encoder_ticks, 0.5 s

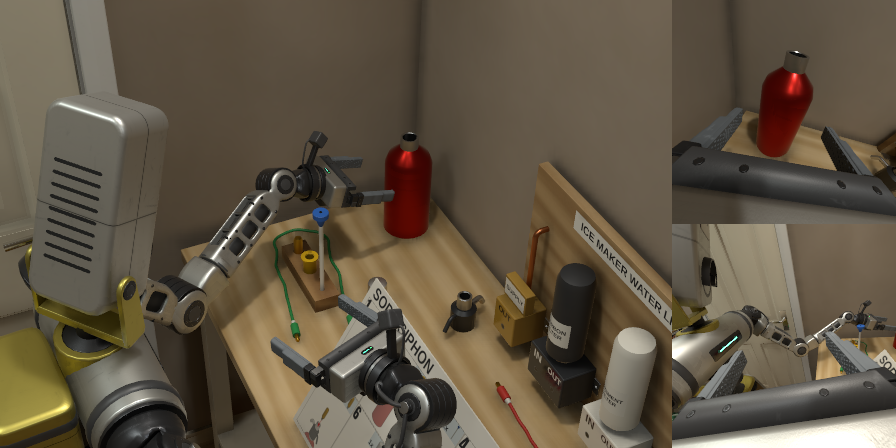R joints 39 33 -3 119 -50 83 -31, 311 -107 383, -26 96 -7, 97 26 0, 110. L joints 37 11 22 74 29 -46 147, 687 409 149, 96 2 -29, 2 -100 0, 110. Torso joints 388. Base. Camera -150 -1076 1450, 35 69 -64, 89 -46 -1
2488,2428,2017,3404,1484,2994,1700,110,2470,2173,2298,2889,2375,1527,3725,110,388,0,0,2048

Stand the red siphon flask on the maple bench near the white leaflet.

2488,2428,2017,3404,1484,2994,1700,110,2456,2170,2297,2868,2422,1588,3680,110,388,0,0,2048
